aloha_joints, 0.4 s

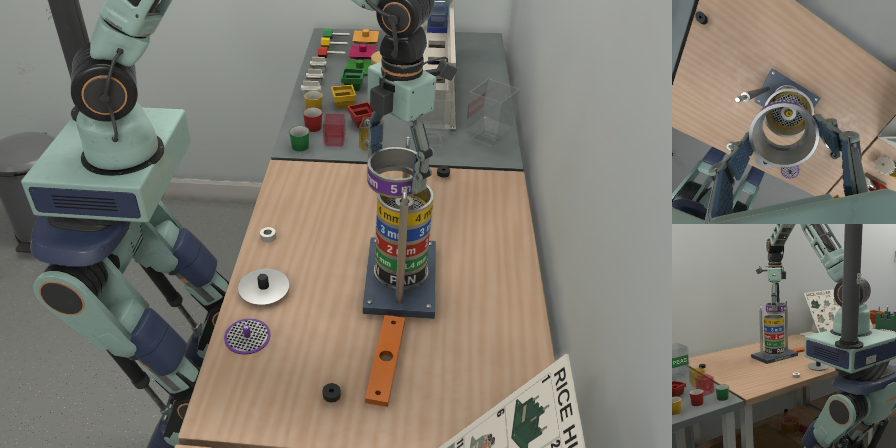R joints -22 31 -37 94 20 63 -67, 536 -42 258, -1 1 -100, 72 -69 -1, 97. Torso joints 354. Base. Camera 568 -1011 934, -11 76 -64, 99 12 -2
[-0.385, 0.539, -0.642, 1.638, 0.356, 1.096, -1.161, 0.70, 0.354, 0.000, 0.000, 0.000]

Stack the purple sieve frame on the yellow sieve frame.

[-0.361, 0.582, -0.624, 1.589, 0.376, 1.095, -1.161, 0.63, 0.354, 0.000, 0.000, 0.000]
